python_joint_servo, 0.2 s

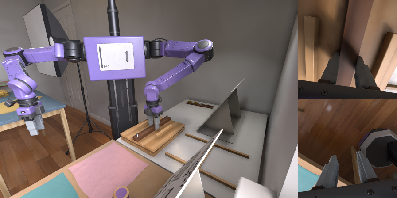R joints 111 92 47 126 -79 -86 -29, 358 -371 912, 0 0 -100, -100 0 0, 40. L joints 91 51 46 133 -104 -72 63, 298 180 835, 3 2 -100, 75 66 4, 34. Torso joints 829. Base. Camera 1008 60 1239, -94 13 -32, 15 99 -3
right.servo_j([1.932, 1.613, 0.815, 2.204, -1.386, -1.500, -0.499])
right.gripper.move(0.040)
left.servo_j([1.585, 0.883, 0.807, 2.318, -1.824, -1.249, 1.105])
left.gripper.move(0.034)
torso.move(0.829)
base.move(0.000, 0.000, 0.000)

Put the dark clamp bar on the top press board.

left.servo_j([1.584, 0.879, 0.808, 2.311, -1.812, -1.245, 1.094])
left.gripper.move(0.050)
